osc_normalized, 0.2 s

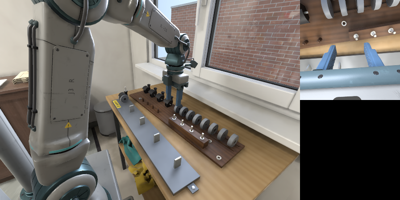R 471 167 127, -1 0 -100, 6 -100 0, 57. Camera 161 -264 407, 37 80 -47, 90 -43 -3

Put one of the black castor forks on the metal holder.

[0.115, 0.245, -0.050, 0.001, -0.009, 0.033, 0.09]
